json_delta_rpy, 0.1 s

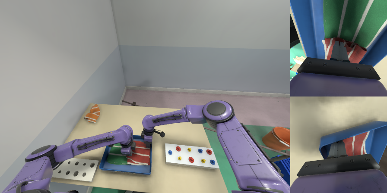R 379 -2 831, -29 1 -96, -96 4 29, 4. L 320 112 840, -15 -6 -99, 99 -3 -15, 3. Base. Head 3 44. Camera 132 5 1536, 72 4 -70, 5 -100 0

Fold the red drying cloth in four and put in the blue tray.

{"right": {"grip": 0.06}, "left": {"position": {"x": -3.7, "y": 0.1, "z": 0.3}, "grip": 0.07}}
